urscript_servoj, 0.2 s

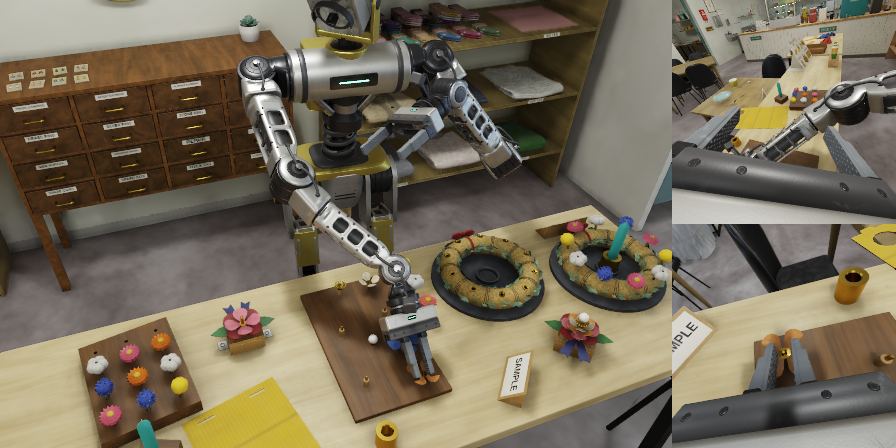R joints 69 -2 -105 41 30 -37 -101, 676 -5 46, 76 8 -64, 10 -100 0, 20. L joints 44 27 -31 138 -124 69 -7, 387 -12 391, 47 -83 -29, -86 -36 -37, 110. Torso joints 465. Base. Camera 1310 -348 975, -76 19 -62, 24 97 0
servoj([1.1976, -0.0288, -1.8405, 0.7124, 0.5239, -0.6394, -1.7595]) # right
rq_move(210) # right
servoj([0.7661, 0.4712, -0.5441, 2.4002, -2.1695, 1.2125, -0.1166]) # left
rq_move(0) # left
set_torso([0.465])
set_base([0.000, 0.000, 0.0000])

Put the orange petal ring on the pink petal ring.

servoj([1.2029, -0.0237, -1.8391, 0.7240, 0.5262, -0.6457, -1.7603]) # right
rq_move(175) # right
